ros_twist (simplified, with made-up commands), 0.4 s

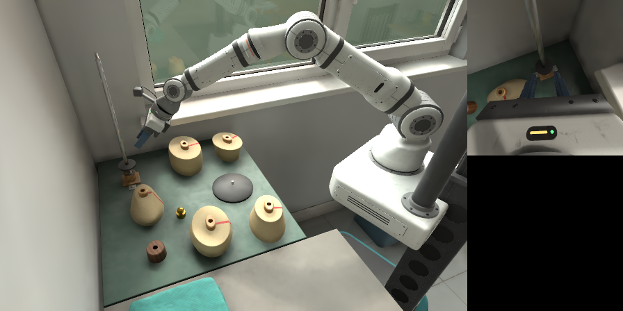R 634 584 166, 38 51 -77, 81 -59 0, 35. Base. Camera -159 886 721, 59 -52 -61, -66 -75 0

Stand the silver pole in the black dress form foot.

twist: {linear: {x: 0.026, y: 0.052, z: -0.040}, angular: {x: 0.04, y: -0.03, z: 0.02}}
gripper: {position: 0.035}
cmd_vel: {linear: {x: 0.000, y: 0.000}, angular: {z: 0.000}}
